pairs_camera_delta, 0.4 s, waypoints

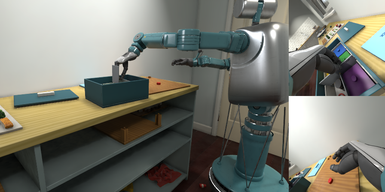R 222 -232 1319, -78 31 -55, -62 -23 75, 19, tips 15 30 124, 24 63 126, 6 63 125. L -120 -96 961, -8 97 22, 76 -9 65, 0, tips 15 -42 124, 24 -54 126, 6 -54 125. Base. Camera 1068, 2 -96 -27

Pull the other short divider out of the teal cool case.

R: position x=+0 y=-1 z=+0 rotation rx=+0.2 ry=+0.3 rz=-0.2 thumb thumb_x=+0 thumb_y=+0 thumb_z=+0 index index_x=+0 index_y=+0 index_z=+0 | L: position x=+5 y=-81 z=-17 rotation rx=-2.4 ry=+0.3 rz=+0.3 thumb thumb_x=+8 thumb_y=-47 thumb_z=-34 index index_x=-7 index_y=+27 index_z=-16 middle middle_x=-2 middle_y=+24 middle_z=-16 | base forward=+0 left=+0 turn_left=+0.0
